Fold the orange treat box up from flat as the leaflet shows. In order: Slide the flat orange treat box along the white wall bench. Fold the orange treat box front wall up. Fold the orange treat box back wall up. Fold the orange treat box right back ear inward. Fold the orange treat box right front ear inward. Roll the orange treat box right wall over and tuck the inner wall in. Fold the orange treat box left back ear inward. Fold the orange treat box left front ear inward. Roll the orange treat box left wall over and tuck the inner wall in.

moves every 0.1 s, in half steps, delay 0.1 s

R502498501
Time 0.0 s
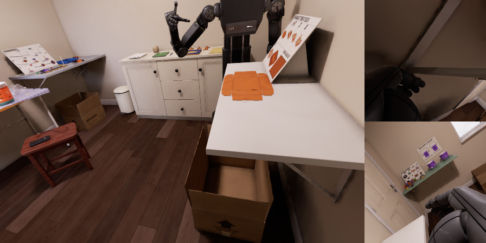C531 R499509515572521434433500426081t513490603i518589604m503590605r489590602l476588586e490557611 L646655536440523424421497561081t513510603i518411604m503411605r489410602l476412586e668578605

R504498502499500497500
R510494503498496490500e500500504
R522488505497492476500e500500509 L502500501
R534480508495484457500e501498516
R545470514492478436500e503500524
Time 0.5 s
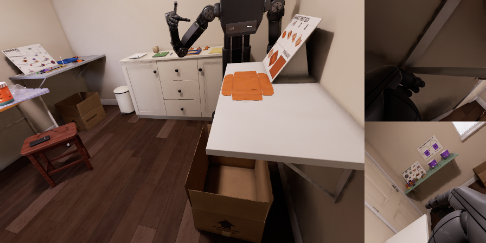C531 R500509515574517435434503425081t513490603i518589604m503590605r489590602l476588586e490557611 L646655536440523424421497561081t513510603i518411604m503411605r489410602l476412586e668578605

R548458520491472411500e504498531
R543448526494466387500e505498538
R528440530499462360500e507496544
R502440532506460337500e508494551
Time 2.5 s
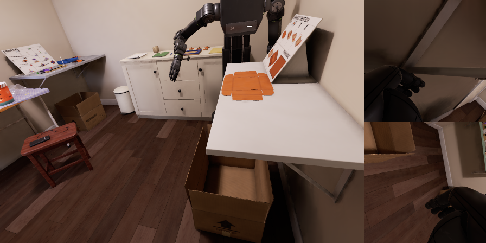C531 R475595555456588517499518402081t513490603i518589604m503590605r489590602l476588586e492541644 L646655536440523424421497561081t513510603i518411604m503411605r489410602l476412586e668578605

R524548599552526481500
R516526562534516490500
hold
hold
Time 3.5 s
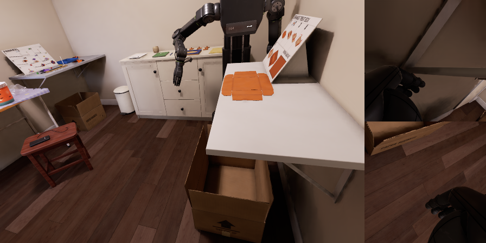C531 R480606576474580554486552416081t513490603i518589604m503590605r489590602l476588586e490539643 L646655536440523424421497561081t513510603i518411604m503411605r489410602l476412586e668578605

hold
R503498499
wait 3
B500499501
B499495503
B497487506
R497500501 B495479509
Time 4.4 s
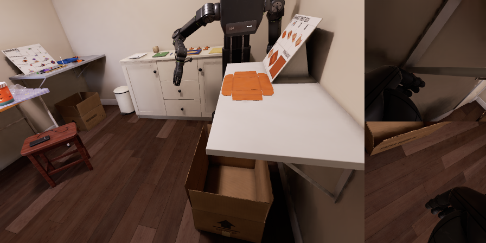C531 R480605575474580554486552416081t513490603i518589604m503590605r489590602l476588586e489539643 L646655536440523423421497561081t513510603i518411604m503411605r489410602l476412586e667578606

B494472513
B493466516
B492459519
B490453522
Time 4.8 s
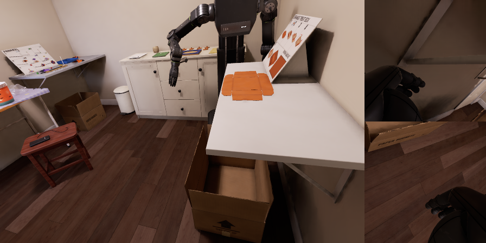C531 R470605575472580552489552415081t513490603i518589604m503590605r489590602l476588586e477539643 L638655542443523421419497558081t513510603i518411604m503411605r489410602l476412586e656578612

B489448525
B489443527
B488439529
B487436530
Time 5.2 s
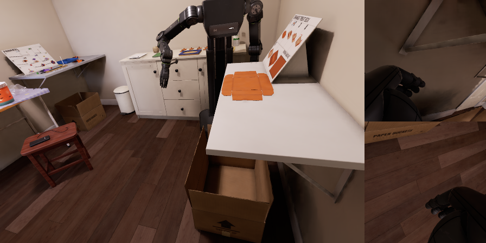C531 R455605574469580551495552415081t513490603i518589604m503590605r489590602l476588586e453539642 L624655551448523418415497553081t513510603i518411604m503411605r489410602l476412586e635578624

B487434531
B487432532
B487431532
B486431532
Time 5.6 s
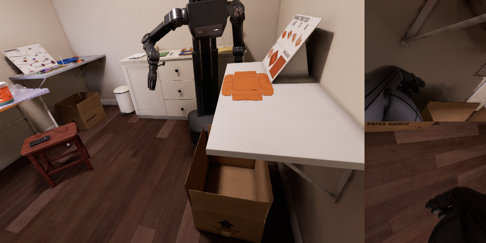C531 R428605569464580547504552414081t513490603i518589604m503590605r489590602l476588586e423539637 L599655564457523413410497544081t513510603i518411604m503411605r489410602l476412586e606578636

B486432532
B487434531
B488437530
B488440529
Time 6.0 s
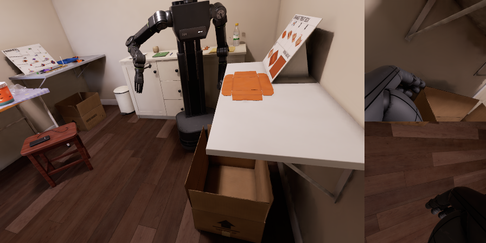C531 R404606562459580543512552415081t513490603i518589604m503590605r489590602l476588586e393539629 L575655574466523409406498535081t513510603i518411604m503411605r489410602l476412586e575578646

B489445526
B490450524
B491455521
B492461518
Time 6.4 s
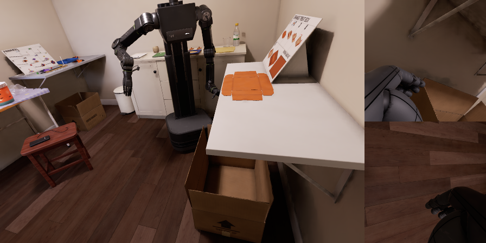C531 R387606555456580540518552416081t513490603i518589604m503590605r489590602l476588586e369539620 L557655580472523407404498528081t513510603i518411604m503411605r489410602l476412586e548578652

B493467515
B494474512
B496482509
B498490505
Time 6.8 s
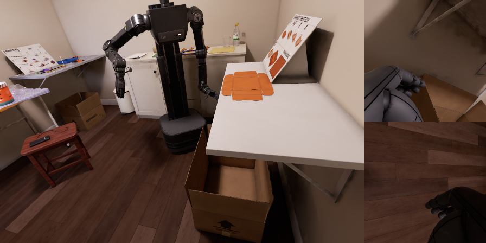C531 R374606549454580538523552417081t513490603i518589604m503590605r489590602l476588586e355539614 L542655583478524405403498522081t513510603i518411604m503411605r489410602l476412586e532578655

B500496502
B501496503
B502493506
B504488510
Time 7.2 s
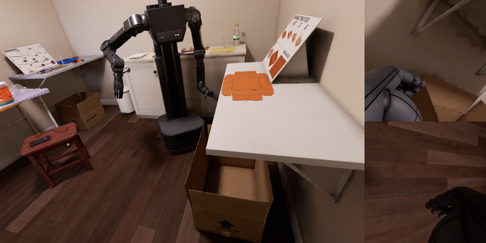C531 R373605547453580537524552418081t513490603i518589604m503590605r489590602l476588586e352539612 L540655584479523405402497521081t513510603i518411604m503411605r489410602l476412586e529578655

B507482514
B508477518
B510473522
B511469525
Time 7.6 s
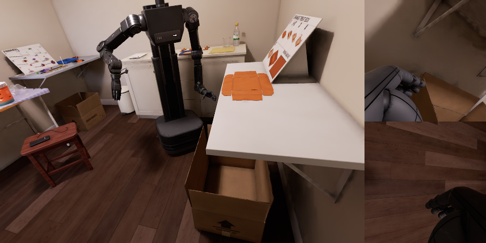C531 R370605539452580535527552419081t513490603i518589604m503590605r489590602l476588586e346539603 L535655582483523404402497517081t513510603i518411604m503411605r489410602l476412586e522578653

B513464528
B515460532
B517457536
B518453538
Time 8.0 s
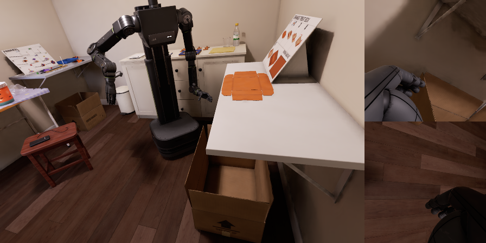C531 R366605524450580532533552421081t513490603i518589604m503590605r489590602l476588586e337539583 L528655579490523403401497510081t513510603i518411604m503411605r489410602l476412586e507578648

B519449541
B520446544
B522443546
B523441548
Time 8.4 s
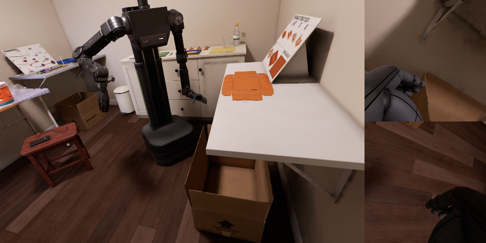C531 R362605495446580524543552426081t513490603i518589604m503590605r489590602l476588586e326539553 L515655572503523403400497496081t513510603i518411604m503411605r489410602l476412586e487578638

B524438550
B525436552
B526435553
B526433554
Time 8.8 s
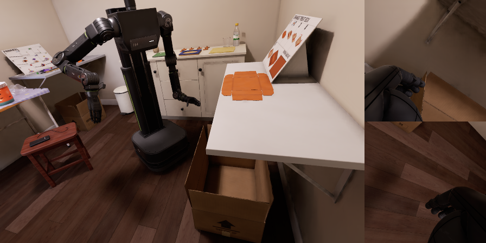C531 R362605462443580516554552434081t513490603i518589604m503590605r489590602l476588586e317539514 L501655561518523404402497481081t513510603i518411604m503411605r489410602l476412586e464578623

B527432555
B527431556
B527431556
B527431556
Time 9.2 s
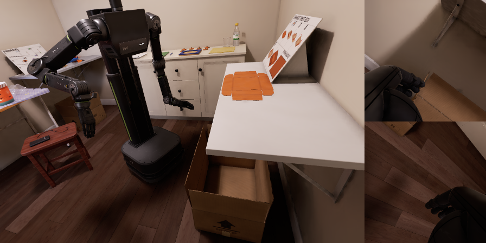C531 R367606427441580506564552444081t513490603i518589604m503590605r489590602l476588586e315539470 L489655547533523409406497465081t513510603i518411604m503411605r489410602l476412586e441578602

B528431556
B527432555
B526433555
B526434554
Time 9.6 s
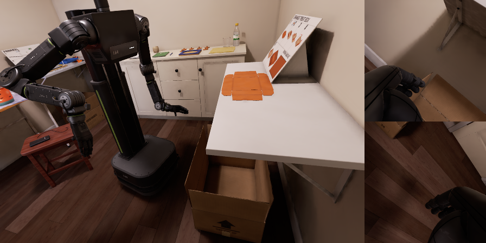C531 R379606392441580496573552455081t513490603i518589604m503590605r489590602l476588586e320539426 L478655531548523416414497450081t513510603i518411604m503411605r489410602l476412586e422578577

B526435552
B525438550
B523440549
B522442547
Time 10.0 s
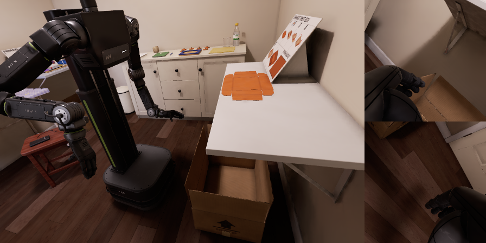C531 R394606365442580488579552466081t513490603i518589604m503590605r489590602l476588586e332539386 L472655517560523423422497438081t513510603i518411604m503411605r489410602l476412586e409578551

B521445545
B520448542
B519451539
B517455536
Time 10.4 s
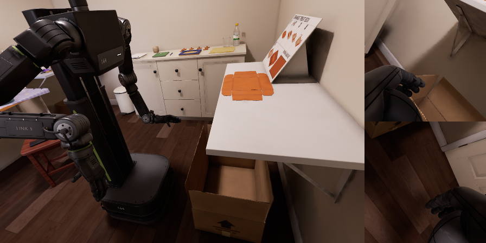C531 R414606338444580479583552479081t513490603i518589604m503590605r489590602l476588586e347539353 L467655500571523434432497427081t513510603i518411604m503411605r489410602l476412586e400578528

B515459533
B514463530
B512467527
B510471523
